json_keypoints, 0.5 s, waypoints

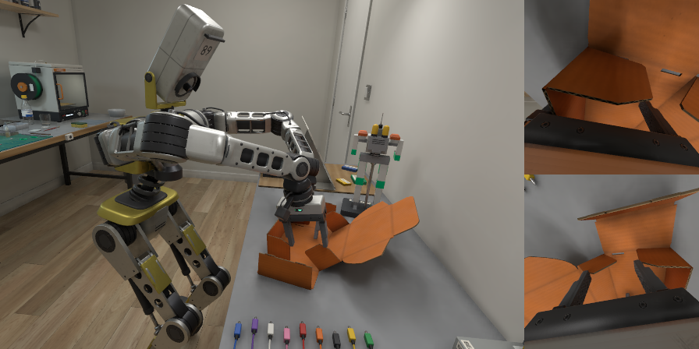R 546 -128 85, 25 14 -96, -97 2 -25, 77. L 490 31 16, 2 -35 -93, 100 0 2, 103. Base. Camera 637 -805 488, -30 90 -33, 94 34 6
{"right": {"points": [516.3, -144.2, 200.1, 592.9, -128.8, 96.9, 498.9, -127.0, 73.0]}, "left": {"points": [487.1, 73.9, 128.3, 551.7, 31.6, 17.6, 428.4, 31.2, 14.6]}, "base": [0.0, 0.0, 0.000]}

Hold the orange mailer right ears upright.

{"right": {"points": [514.6, -145.1, 188.2, 561.0, -129.0, 69.5, 469.2, -128.4, 69.1]}, "left": {"points": [489.8, 73.3, 115.3, 549.8, 32.1, 2.1, 427.8, 31.8, 3.3]}, "base": [-0.1, 0.0, 0.000]}
